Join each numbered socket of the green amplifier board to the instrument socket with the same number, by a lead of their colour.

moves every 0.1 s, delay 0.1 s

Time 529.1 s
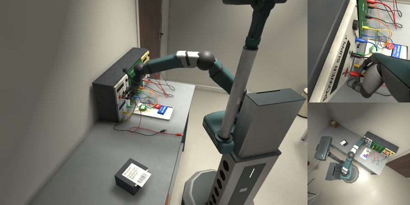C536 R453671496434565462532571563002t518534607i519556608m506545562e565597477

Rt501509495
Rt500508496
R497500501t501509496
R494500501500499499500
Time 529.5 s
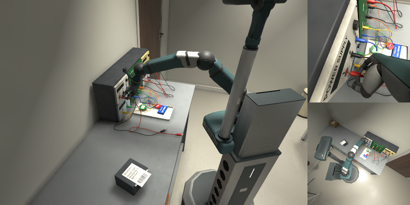C536 R453671496434565462532571563001t518534607i519556608m506545562e565597477

R492500502t502510495i502491495
R491500502t502511494i502489494
Rt502513493i502488493
Rt503515492i503487492
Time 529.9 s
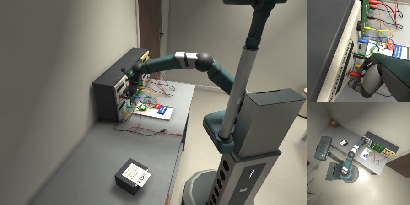C536 R451671497435565461533570563001t516534606i519556608m506545562e563600478

Rt503516491i503485490
Rt503518490i501483489
Rt504517490
R497501500
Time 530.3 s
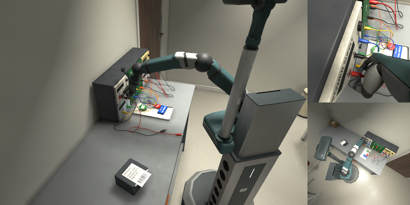C536 R451670497435565461533570563001t515535606i518556608m506545562e563600478

hold
hold
Rt504516491i503484490
Ri503485491
Rt503511494i502490493m500500503
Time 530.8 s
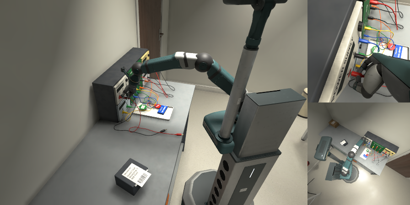C536 R451671497435565461533570563001t515535606i519556608m506545562e563600478

Rt503502499i500500497m500499506
Rt502496500i499507499m500498509
R498501500t502494501i499508500m500499505
Rt502494501i499508501
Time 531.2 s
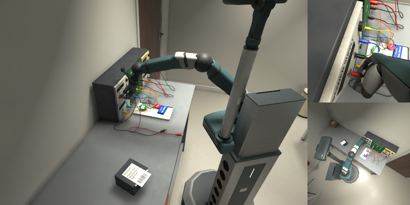C536 R450670497435565461532570563002t516534606i518559607m506543568e562600478

Ri499506501m500500502
Rt500499500
Rt500501500m500500504
R503501499m500500502
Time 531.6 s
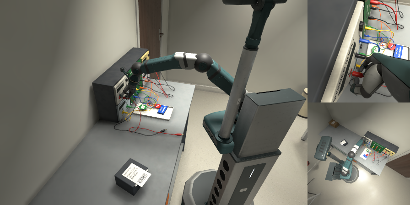C536 R450670497435565461533570563010t518529607i518565608m506543571e562600478

R506501498m500501502
R510502497
R512501496
R510500496
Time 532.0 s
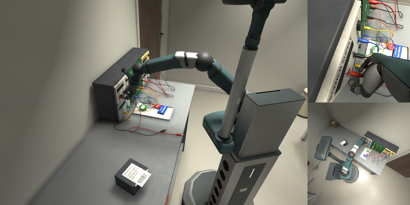C536 R452671496435565461532570564010t518530607i517566608m506543574e564598477

R506500497i500500501
R503500497
Ri500499500
Ri500498500
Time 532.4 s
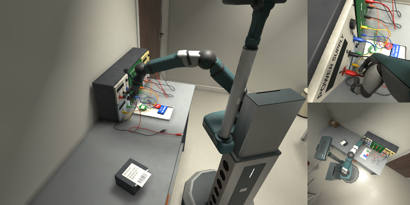C536 R455671495435565461532570563010t518530607i517567609m506544574e566596477

Rt500504500i501494499
R500500500
Ri501494500
Ri501495500
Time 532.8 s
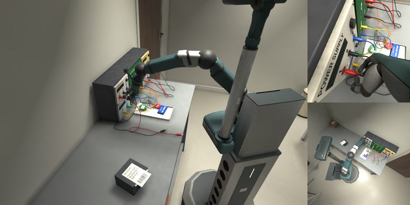C536 R455671495435565461532570563006t518532607i518562608m506544574e566596476

Rt500501500i501495500
Rt500502500i501495500
Rt500503500i500495500
R500500501t500503500i500495500
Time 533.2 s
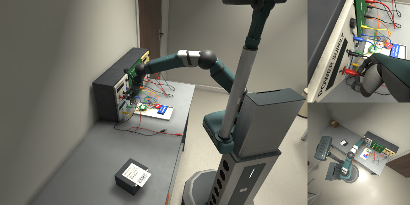C536 R455671495435565461532570563001t518534607i519556608m506544574e566596476

Rt500499499i500499499
Rt500504497i501495497m500500499
Rt501508495i502492495m500500497
Rt501506497i501493497
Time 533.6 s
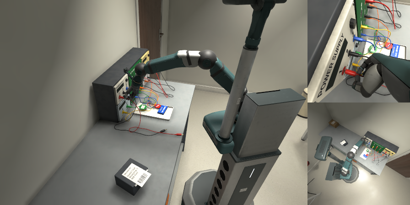C536 R455671495435565461532570563000t518535606i519554608m506544574e566596476

Rt500504498i500495498m500500497
R499499501m500500497
R498499501t500505498m500500497
R496500502i501495497m500500497
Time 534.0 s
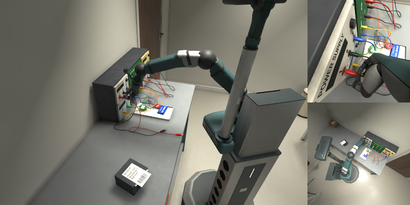C536 R455671495435565461532570563000t517536606i519552608m506544570e566596477

R493500502t501507497i501493496m500500497
R490500503t502508497i502492496m500500497
R488500503t502509496i502491495m500500497
R487499503t502509495i502490494m500500497
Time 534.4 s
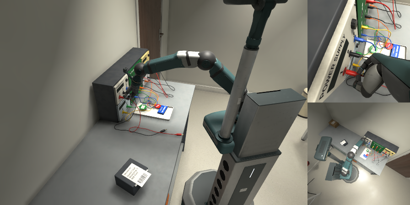C536 R454671495435566461533570563000t517537605i519553608m506544567e565597477

R488498503t502511494i500490494
Rm500501498
hold
hold
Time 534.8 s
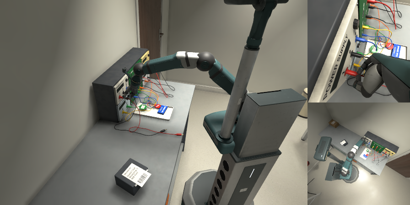C536 R453671496435565461533570563000t517538605i519552606m506545563e564599477

hold
hold
hold
hold
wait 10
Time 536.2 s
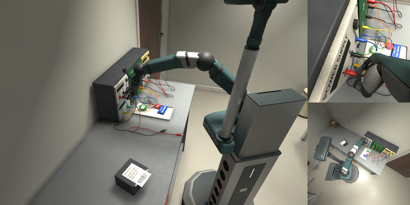C536 R453671496435565461533570563000t516538605i519552606m506545563e564598477

hold
hold
hold
hold
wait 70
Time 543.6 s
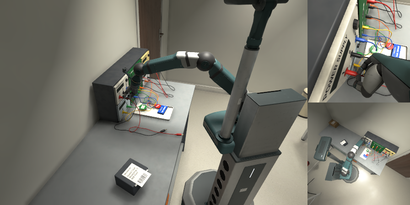C536 R453671496435565461533570563000t516538605i519552606m506545563e564598477

hold
hold
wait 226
R492499502t503510495i502490495
R495500501t502505498i501497498m500499503
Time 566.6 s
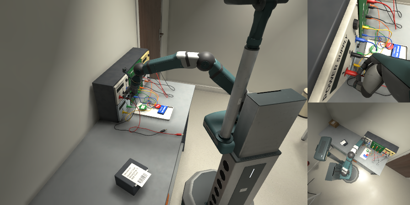C536 R453671496435565461533570563000t516538605i519552606m506545563e564599477

R497500501t501497500i499506500m500499504
R499500500t501492502i498512501m500499510
R501500500t501491501i498512501
R504498498500500499500t502492502i498511502
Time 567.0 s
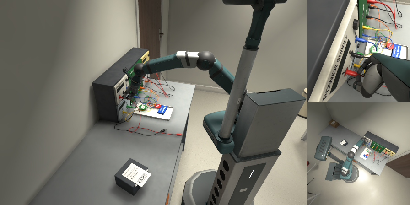C536 R453671496435565461532570563000t516535605i519557606m506544567e565597477

R509492499t502494501i499507501
R515486500t500499500m500500502
R521480499t500501500
R526478496t499501500i500499500
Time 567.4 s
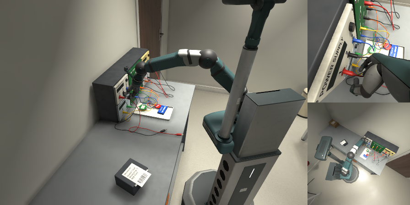C536 R457668496435566461533570563013t518527607i517568608m506544573e568594476

R531480493i500498500
R534484493i501497500
R529491494
R521497496
